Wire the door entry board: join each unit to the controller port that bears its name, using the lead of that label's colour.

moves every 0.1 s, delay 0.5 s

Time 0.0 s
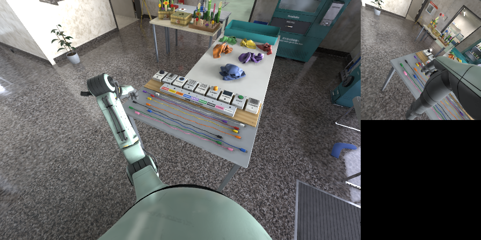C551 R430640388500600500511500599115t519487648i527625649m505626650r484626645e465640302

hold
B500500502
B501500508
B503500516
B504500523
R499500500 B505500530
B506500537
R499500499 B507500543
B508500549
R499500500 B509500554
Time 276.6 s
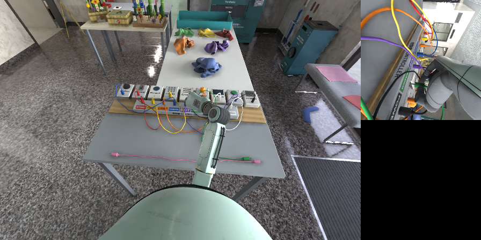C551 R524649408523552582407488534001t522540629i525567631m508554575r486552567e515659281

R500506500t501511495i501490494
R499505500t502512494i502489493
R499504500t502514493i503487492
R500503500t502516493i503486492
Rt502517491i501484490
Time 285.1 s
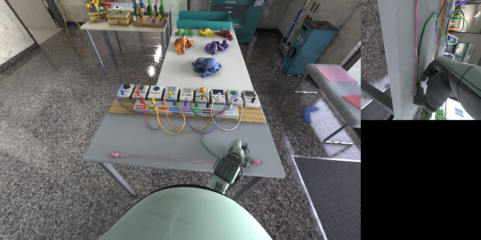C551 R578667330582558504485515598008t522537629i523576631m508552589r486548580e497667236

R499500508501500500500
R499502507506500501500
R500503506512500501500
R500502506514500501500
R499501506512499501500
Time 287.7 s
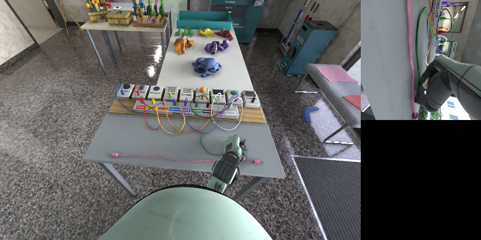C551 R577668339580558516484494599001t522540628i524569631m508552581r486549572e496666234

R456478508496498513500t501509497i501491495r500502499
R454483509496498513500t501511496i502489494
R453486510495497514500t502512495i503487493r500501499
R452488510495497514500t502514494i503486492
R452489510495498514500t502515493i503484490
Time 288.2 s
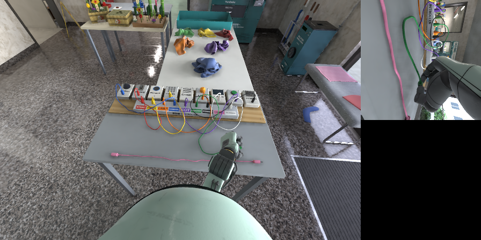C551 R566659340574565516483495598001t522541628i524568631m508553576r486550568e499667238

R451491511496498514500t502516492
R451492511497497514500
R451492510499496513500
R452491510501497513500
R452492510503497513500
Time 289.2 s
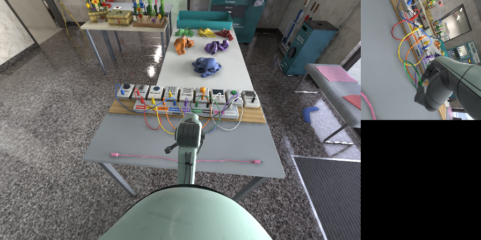C551 R512648351534593515475493597001t522541628i524568632m508554576r486552567e502665263

R460494529495496515500
R463495535493496515500
R467495540491496514500
R474496543490496512500
R480497545489496511500
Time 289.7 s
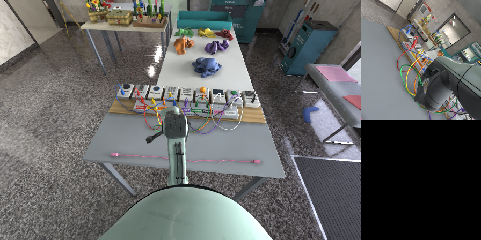C551 R485645360506598516471486595001t522541628i524568632m508554576r486552567e499662274

R486498546490497511500
R491499547492497510500
R494500546494497511500
R495501545497498511500
R497502544498499511500
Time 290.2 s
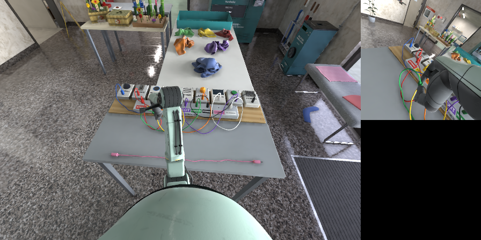C551 R467642381482598497466497594001t522541628i524568632m508554576r486552567e497651297

R497503541498499511500
R498505538498499510500t502515493i504483489
R498507536499500509500
R498508532499500508500t501515493
R498510528499500507500t501515493i503485490
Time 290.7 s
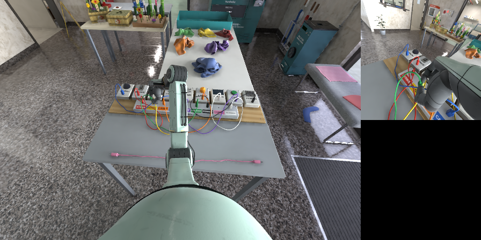C551 R462642405464592483460502592001t522541628i524568632m508554576r486552567e500636315

R498512523499500506500t501516492i503484489
R498513516500500504500
R499512509501501503500t502516492i499483490
R500508504
Rt502514494i499486492
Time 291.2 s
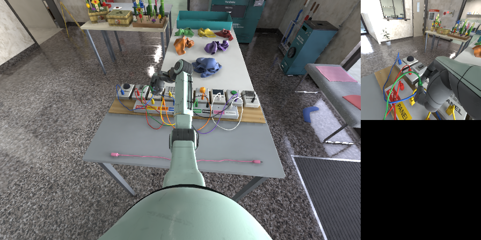C551 R460646423450584477458500591001t523541629i525568631m508554576r486552567e503622327

R500501501500500500500t502510496i500489494m500501499
Rt501508497i500491495
hold
hold
hold
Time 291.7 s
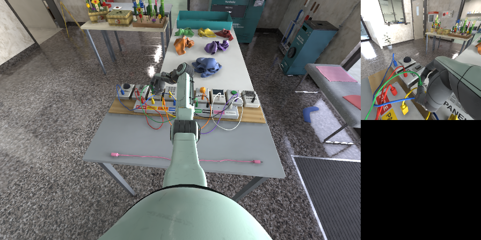C551 R460651428446581477458498591000t522541629i526568632m508554576r486552567e504618330

hold
hold
hold
hold
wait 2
R500493499
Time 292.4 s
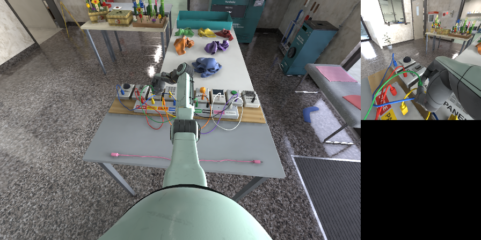C551 R460651428446581477458498591001t522541629i524568632m508555575r486552567e504618330

R500486499
R500482500
R500481500
R500485502
R500491503
R500495502
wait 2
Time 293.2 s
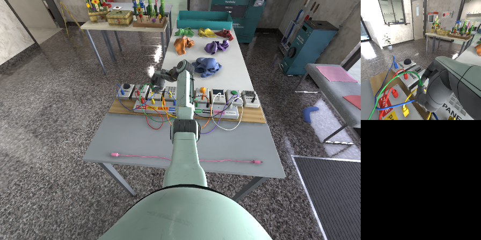C551 R460645428446581477458498591001t522541629i524568632m508555575r486552567e504617331

hold
hold
hold
R500499500
hold
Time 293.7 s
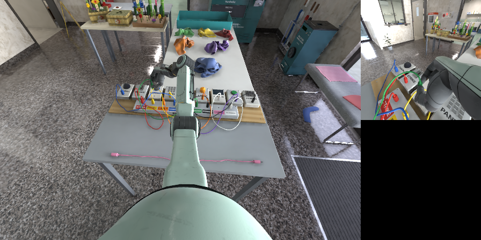C551 R460641429446581477458498591001t522541629i524568632m508555575r486552567e504615332

hold
hold
R499499507
R498499515
R496500518t501510496i502490495m500499501
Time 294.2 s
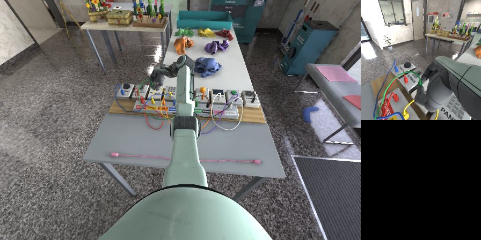C551 R460641429446581477458498591001t522541629i524568632m508555575r486552567e504614332

R496503518t501512494i502488493
R497508513t502513494i503486492
R498515507t502515493i503485491
R500519501t502516492i503483490
R501518497t502517491i502483489
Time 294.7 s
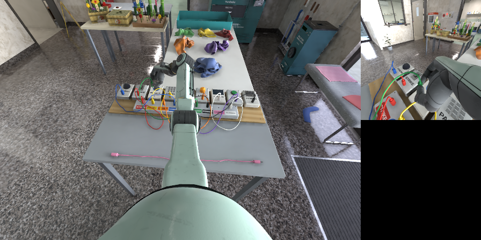C551 R459641434446581476458498591001t522541629i524568632m508554575r486552567e504606336

R502514492t502515493i500485491
R503507486t502510495i500489493m500501499
R504503483t501509496i502490495
R503502484t501510496i502489494
R502502487t502512495i503488493
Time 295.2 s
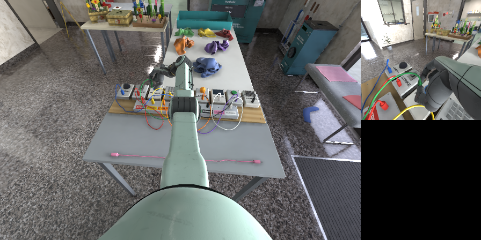C551 R458649437446581477458498591000t522541629i527568632m508554576r486552567e504599339

R501502492t502510496i502490494
R501500496t502509496
hold
R500500499
hold
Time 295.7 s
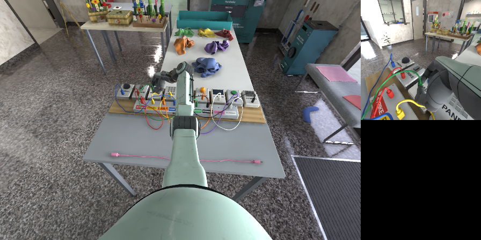C551 R460651429446581477458498591001t521541629i525568632m508555575r486552567e504616331

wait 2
R501500500501500499500
R501501501501500498500
R501504501
R500505500
R500505500
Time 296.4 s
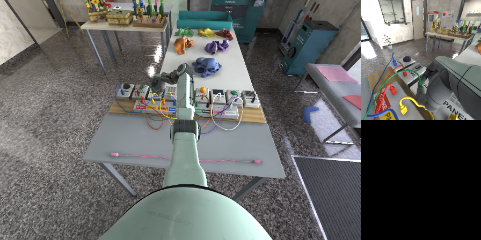C551 R460651428446581477458498591001t522541629i524568632m508555575r486552567e504618330

R500503500
R500502500
hold
R500502500m500499501
Rt501512495i502488493
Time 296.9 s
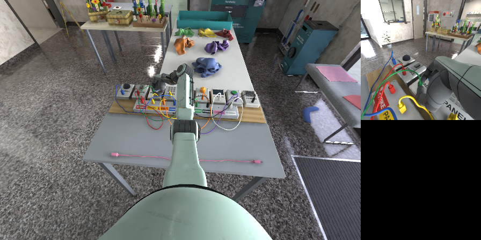C551 R460653428448582477458498591001t522541629i524568632m508555575r486552567e504618330

Rt502513494i503487492
Rt502515493i503485491
Rt502516492i503484490
Rt502518491i501482489
Ri500483489
hold
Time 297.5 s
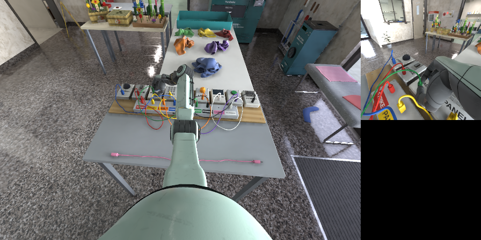C551 R460654428448582478458498591001t522541629i524568632m508554576r486552567e504618330

hold
hold
R500504500t503521489i505480487
R501507500t504526484i506475482
R501508500t504527484
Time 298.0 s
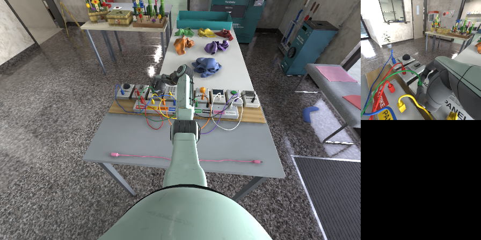C551 R460654428448582478458498591001t522541629i525568632m508554576r486552567e504618330

R500506500i506474481
R500509499
R499512499
R499515499
R498516499
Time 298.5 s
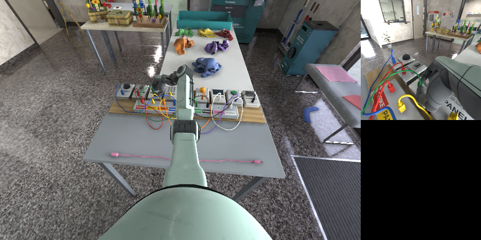C551 R460655429448582478458498591001t522541629i524568632m508554576r486552567e504618330

R499514499
R499515499
hold
hold
R499507499
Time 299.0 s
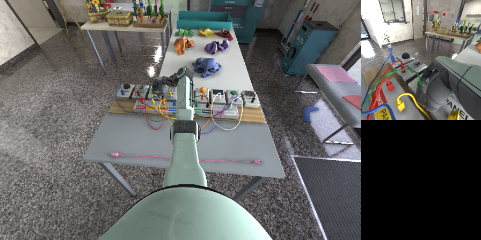C551 R460657429447582478458497591001t523541629i525567632m508554576r486552567e504618330

R500500500500500500500i505475482
R500499500t502520489i504482487m500500503r500499503
Rt500507496i501497495m500498508r500497507
Rt499497499i499507498m500499509r500498507
Rt499495500i499509499r500499507
Rt499494500i499509500m500500503r500499506
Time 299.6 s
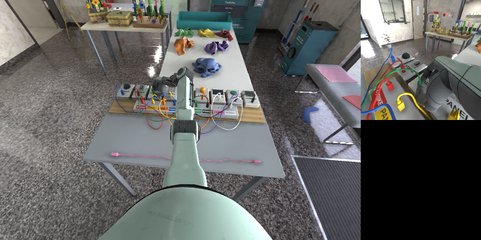C551 R461656429448582478458497591001t523541629i525567632m508554576r486552567e504619330

Ri499504500m500500503
Ri500500501m500500504
Rr500500501
Ri500499500
hold
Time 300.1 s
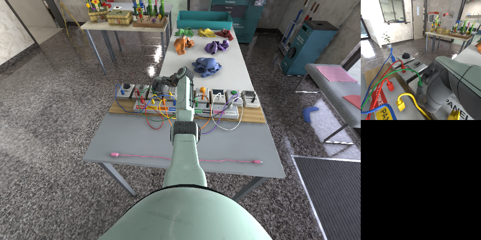C551 R461656428448582479458497591007t522538629i524575630m508552585r486549576e504619329

Rt500500501
hold
R502499500
R508497503
R515491506500500499500t501501500
R520475508501501498500
R521461507501502496500
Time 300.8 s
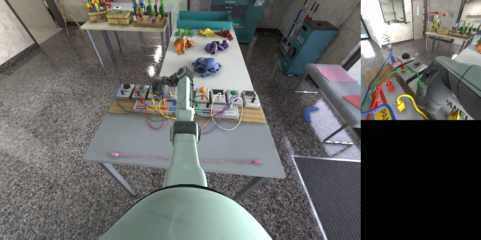C551 R461656428448582479458497591010t522535629i523577630m508552589r486548580e504619329

R520456501502503493500
R521459494502504491500
R524475483501503491500
R528489476501503491500
R531497471501503491500
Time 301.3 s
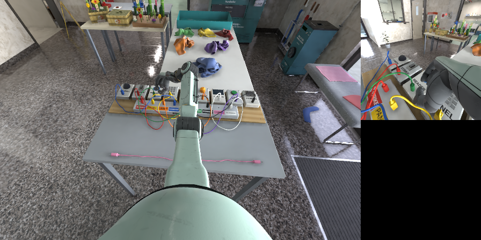C551 R469646431450584480459497591009t523536629i523577630m508552589r486548580e508614332

R534499466501503491500
R536501463502503490500
R536502462501503490500
R536504462502504490500
R536504462506505490500
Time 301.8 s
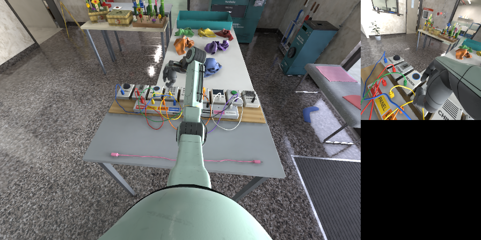C551 R484634422464592487466500594009t523536629i523577630m508552589r486548580e511622326

R536504461508506491500
R536504461508506490500
R536505461508505489500
R535505462507505489500
R536505462506505489500
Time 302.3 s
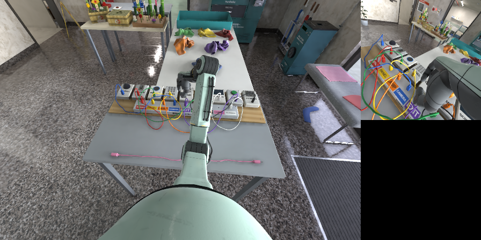C551 R505635402481598497475498597009t523536629i523577630m508552589r486548580e516638312

R536505462504505489500
R536505463503506488500
R535505463502506488500
R535505463500505488500
R535505464499505488500
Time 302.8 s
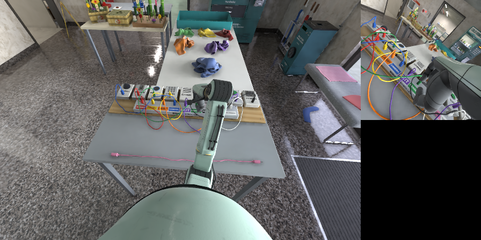C551 R526636381501599515484485598009t523536629i523577630m508552589r486548580e518652293

R536505464499505489500
R536505464498505489500
R536505464496505490500
R536506465496505491500
R537508465495505492500
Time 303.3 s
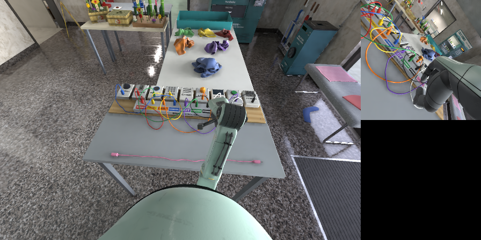C551 R546638361524596518491484598009t523536629i523577630m508552589r486548580e519659278

R537510466494504493500
R536515467494504493500
R535520468496504492500
R531525473499504491500
R524529479501504491500
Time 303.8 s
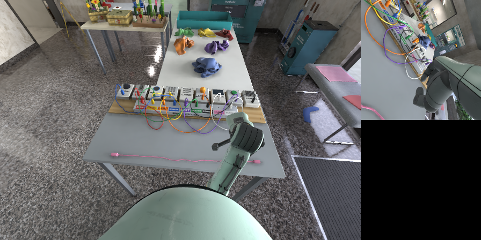C551 R567641341541591510498490599009t523536629i523577630m508552589r486548580e520662267

R516528487501503493500
R509522494
R505515498
R502508500
R500503500
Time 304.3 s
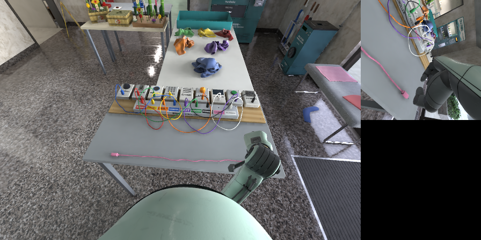C551 R585653325554584503505494600009t523536629i523577630m508552589r486548580e513666253

hold
hold
hold
hold
hold
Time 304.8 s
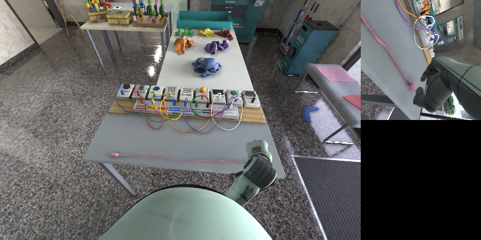C551 R588660323556583503506493600009t523536629i523577630m508552589r486548580e508666248

R500504501499500493500
R501508501499500487500
R501509501499500484500
R501509501499500484500
R501510501500500484500
R501510501500499485500
R500511500499499490500
R500512500
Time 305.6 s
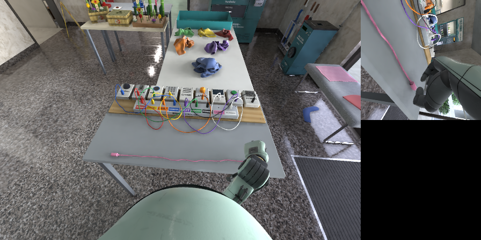C551 R589661323566575502505494600009t523536629i523577630m508552589r486548580e501667242

R501508500
hold
hold
Ri500498500
Rt500504500i500495500
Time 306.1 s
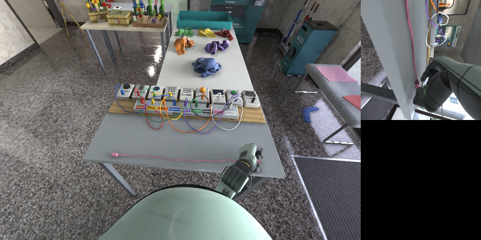C551 R590666324582557501503494600009t523536629i523577630m508552589r486548580e494666233

hold
Ri501495500
Ri501495500
Rt501501500i501495500
Rt501499499i500499499
Rt501503497i501496497m500500498r500500498
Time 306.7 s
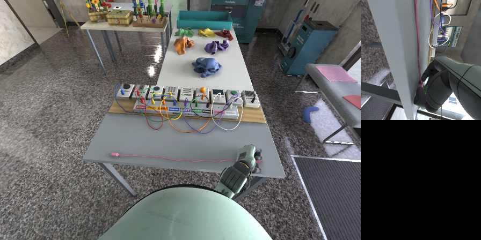C551 R591668324582557501503494600005t522538629i524573631m508552589r486548580e493666233

Rt501507496i501494496m500500496r500500496
Rt501505498i501496498
Rt500503500i500497500m500500496r500500496
Rm500500496r500500497
Rt500504499i500496499m500500496r500500497
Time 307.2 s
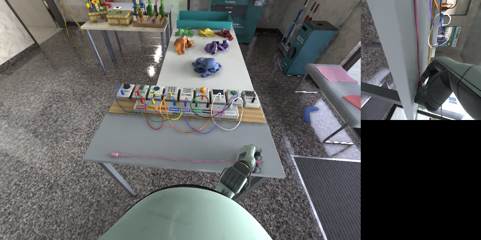C551 R591668324582557501503494600002t522539628i524570631m508552589r486548580e493666233

R500501500t501505498i501495498m500500496r500501497
Rt501506498i501494497m500500496r500501497
R499499500t501508497i501492496m500500496r500501497
R497492502t502513494i503488493m500501497
R493483505500500501500r500501498
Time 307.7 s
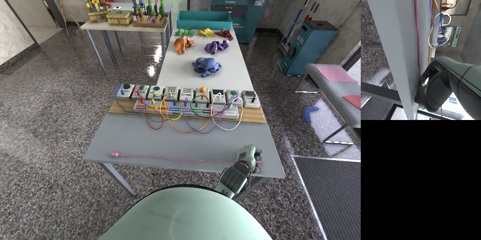C551 R591668324582557501503494600001t522540628i524569631m508552583r486548574e493666233

R486473510500499506500t501508496i501492495m500501498r500501498
R480465515499499511500t501505498i499494497r500501498
R476465519499498514500t501506497i500493496r500502499
R473468522499498516500t502509496i502491495
R470470525498498518500t502511495i502489494
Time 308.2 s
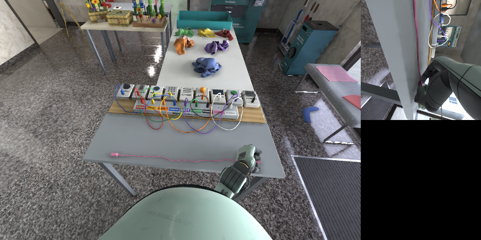C551 R589665324582558501503494600001t522541628i526569631m508553577r486550570e494666234

R468472528498498519500t502512494i502488493
R466475530501497518500t502514493i503487492
R464477530506496515500t502515493i503486492
R463479531510496514500t502516492i502485491
R464480532511496515500
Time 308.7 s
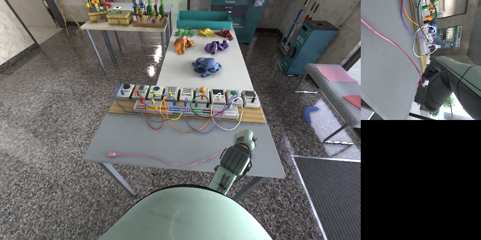C551 R576649334567575503501496600001t522541628i525569630m508554575r486552567e510666256

R469483531509496515500
R477488526506496514500
R483491521504497512500
R485492518504497510500
R485493519503497510500t502512494i503487493
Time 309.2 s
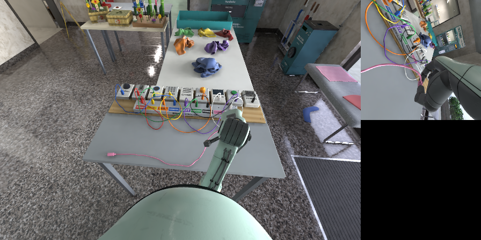C551 R556636351542590514496487599001t522541628i524569631m508554575r486552567e518660275

R486493520501497511500t501508497i501491496r500500499
R487493521500497511500
R487494521500497511500t502509496i501490495
R487494521500498511500t502508496i502492495
R487494522499498511500t502510496i502490495
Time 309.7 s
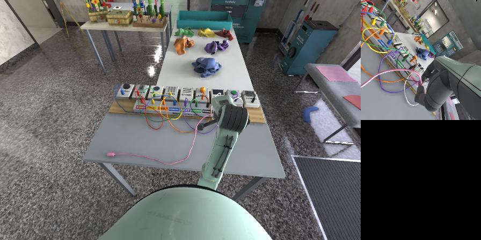C551 R543631364520595524494476597001t522541628i525569631m508554575r486552567e520657283

R488494523497497511500t501508497i501492496
R489495523497497511500
R489495523497497510500t502510496i502490495r500500501
R489495523496497510500t502512495i502489494
R490496524494497510500t502513494i503487493
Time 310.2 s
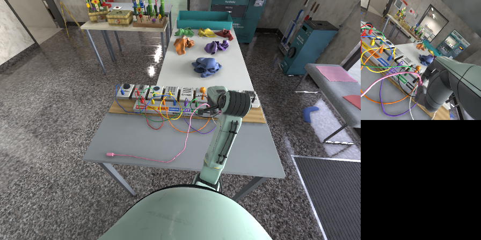C551 R534627376498597524495476597001t522541629i525568631m508554575r486552567e524651293

R490497525494497509500t502515493i503486492
R490497525494496509500t502516491i502485490
R490498525493496509500t502516492i500485490
R491500526493496508500i498485490
R491501526493496508500t504515492
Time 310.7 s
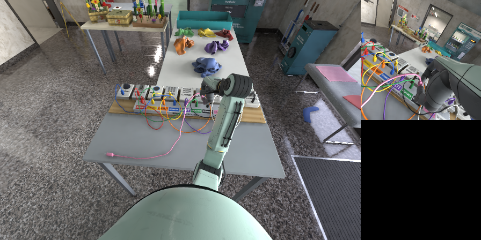C551 R527625389477596515493483598001t522541629i524568631m508554575r486552567e527642304

R489504528494497510500
R486510533497498512500
R485518535499498513500
R485529532500499510500
R486539527
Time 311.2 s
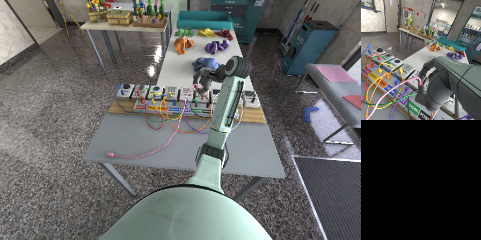C551 R521624402461592498487496599000t521542629i525569631m508554575r486552567e529630316

R489543518501501501500
R493541509
R497532503
R499521501
R499511500t503515493i503486492
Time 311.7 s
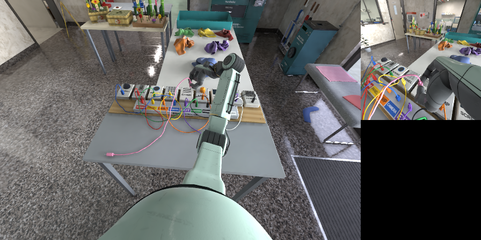C551 R512633420443582490482499598001t522541629i524568631m508554575r486552567e528624322

R499505499t502510495i502490494r500500499
R500502500t502507497i501492496
hold
hold
hold
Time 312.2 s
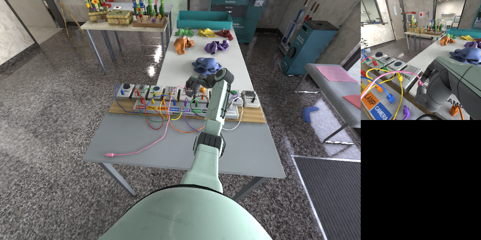C551 R509650424443581491483498598001t522541629i524568631m508554575r486552567e526627320

hold
R501501499
R501503499501500500500
R501504499
R500505500
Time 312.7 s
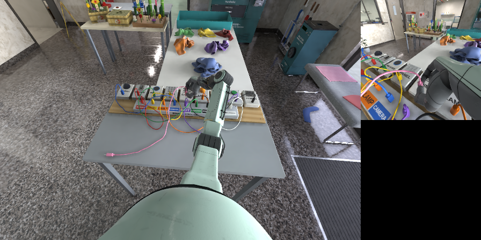C551 R509651424443582492483498599001t522541629i524568631m508554575r486552567e526627320

R500505500
R500504500t501508496r500500501
hold
Rt501510496i502490495
R500501499t501509496i502491495
Ri502492496
